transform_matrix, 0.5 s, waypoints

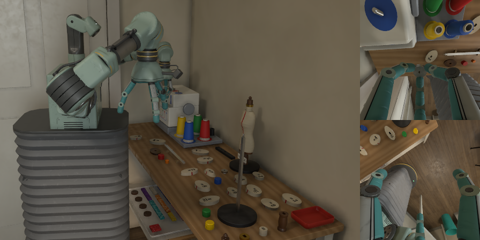R 278 -419 398, 0 0 -100, -71 -71 0, 142, tips 0 -82 147, 71 41 147, -71 41 147. L 406 440 239, 0 -1 -100, 67 -74 1, 25, tips 0 19 146, 18 -10 146, -18 -11 146. Base. Camera 230 -1480 696, 13 95 -29, 99 -13 3
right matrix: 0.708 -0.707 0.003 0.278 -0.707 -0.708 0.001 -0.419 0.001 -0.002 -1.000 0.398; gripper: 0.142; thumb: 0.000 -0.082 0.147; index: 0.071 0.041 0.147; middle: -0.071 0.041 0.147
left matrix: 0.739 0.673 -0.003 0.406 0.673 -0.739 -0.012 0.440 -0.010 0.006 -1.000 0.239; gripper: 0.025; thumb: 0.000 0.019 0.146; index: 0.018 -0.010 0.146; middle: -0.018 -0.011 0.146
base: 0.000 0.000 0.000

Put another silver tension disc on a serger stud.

right matrix: 0.708 -0.706 0.000 0.278 -0.706 -0.708 -0.003 -0.419 0.002 0.002 -1.000 0.398
left matrix: 0.759 0.651 -0.001 0.472 0.651 -0.759 -0.002 0.558 -0.002 0.000 -1.000 0.294; gripper: 0.010; thumb: 0.000 0.013 0.144; index: 0.011 -0.006 0.143; middle: -0.011 -0.006 0.143
